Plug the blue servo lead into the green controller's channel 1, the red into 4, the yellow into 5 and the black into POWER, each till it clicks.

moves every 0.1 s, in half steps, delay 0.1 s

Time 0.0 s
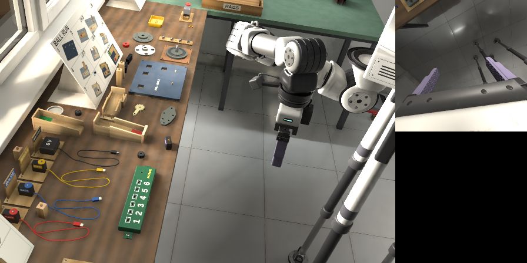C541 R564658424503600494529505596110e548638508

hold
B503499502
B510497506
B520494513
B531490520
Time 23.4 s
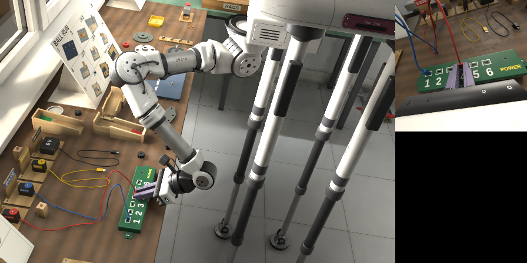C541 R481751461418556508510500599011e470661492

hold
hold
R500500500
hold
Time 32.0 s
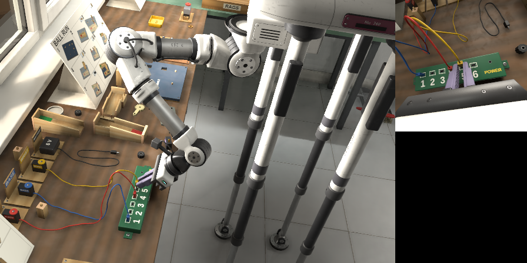C541 R482747468431572506510501600011e464653509

R500508500
R500508500
R500510500
R500510500
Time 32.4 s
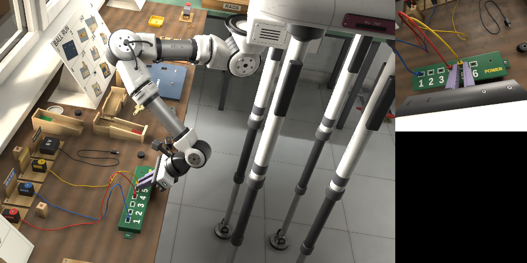C541 R482749468431572506510501600011e464654509

R500508500
R500510500
R500512500
R500512500
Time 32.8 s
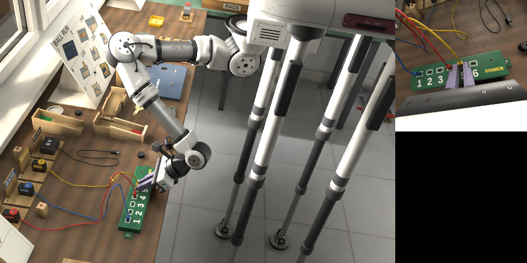C541 R482750468430571506510501600011e464656508

R500512502
R500512502
hold
R500508500
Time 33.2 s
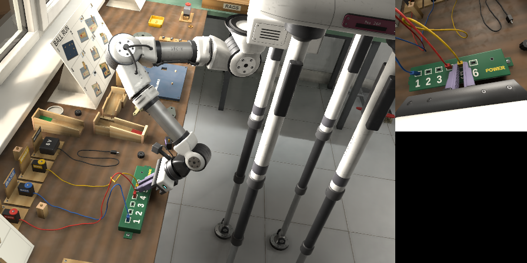C541 R482751468430571506510501600011e464657507

hold
hold
R500504500
R500500500
R500498500
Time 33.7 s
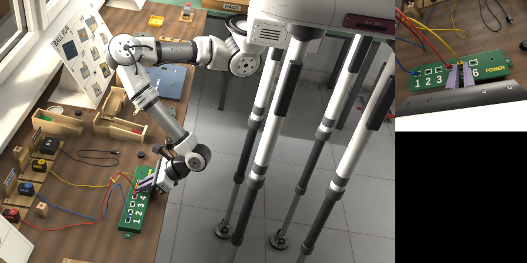C541 R482751468430571506510501599011e464657507

hold
hold
R500498500500500500514
R500498500500500500509
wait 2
